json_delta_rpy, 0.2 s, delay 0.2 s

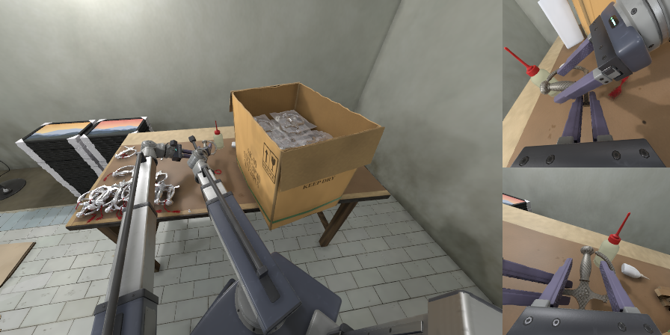R 674 -530 87, 64 -68 -36, -66 -73 19, 53. L 665 -480 59, -42 -78 -47, -72 60 -34, 12. Camera 11 -68 640, 44 -59 -68, -80 -60 0

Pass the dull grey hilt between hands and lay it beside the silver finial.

{"right": {"position": {"x": -11.9, "y": 12.9, "z": 6.4}, "rotation": {"roll": -0.8, "pitch": -1.2, "yaw": 0.0}}, "left": {"grip": 0.00}}
